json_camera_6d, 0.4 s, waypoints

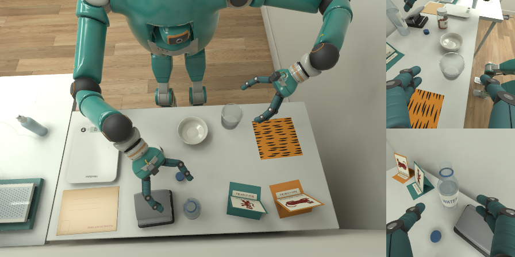R -55 177 630, 57 76 32, -72 65 -26, 98, tips 0 -58 145, 12 57 146, -12 57 146. L 196 -86 740, -69 47 55, -28 -87 39, 113, tips 0 66 146, 12 -64 147, -12 -64 147. Camera 1572, -2 -40 -92
{"right": {"position": [-0.055, 0.177, 0.630], "rotation": [0.404, 0.084, -0.911, -0.719, 0.645, -0.259], "gripper": 0.098, "thumb": [0.000, -0.058, 0.145], "index": [0.012, 0.057, 0.146], "middle": [-0.012, 0.057, 0.146]}, "left": {"position": [0.196, -0.086, 0.740], "rotation": [-0.670, -0.114, -0.734, -0.282, -0.875, 0.394], "gripper": 0.113, "thumb": [0.000, 0.066, 0.146], "index": [0.012, -0.064, 0.147], "middle": [-0.012, -0.064, 0.147]}}

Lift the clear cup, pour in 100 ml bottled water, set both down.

{"right": {"position": [-0.042, 0.192, 0.639], "rotation": [0.404, 0.084, -0.911, -0.719, 0.645, -0.259], "gripper": 0.084, "thumb": [0.000, -0.048, 0.146], "index": [0.012, 0.050, 0.147], "middle": [-0.012, 0.050, 0.147]}, "left": {"position": [0.184, -0.075, 0.758], "rotation": [-0.670, -0.114, -0.734, -0.282, -0.875, 0.394], "gripper": 0.101, "thumb": [0.000, 0.057, 0.147], "index": [0.012, -0.058, 0.148], "middle": [-0.012, -0.058, 0.148]}}
